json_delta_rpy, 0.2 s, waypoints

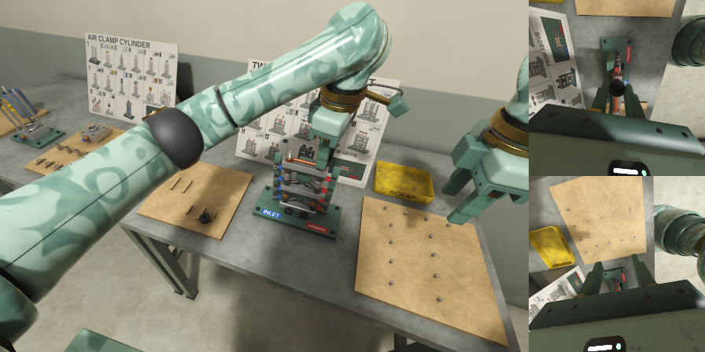R 444 -210 225, 0 0 -100, -100 7 0, 50. L 511 0 211, 0 0 -100, -96 29 0, 26. Base. Camera 145 22 522, 66 19 -72, 27 -96 0

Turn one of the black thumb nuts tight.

{"right": {"position": {"x": -0.2, "y": -0.1, "z": 0.1}}, "left": {"position": {"x": 0.2, "y": -1.4, "z": 1.7}, "rotation": {"roll": -0.4, "pitch": -0.1, "yaw": -2.5}, "grip": 0.13}}
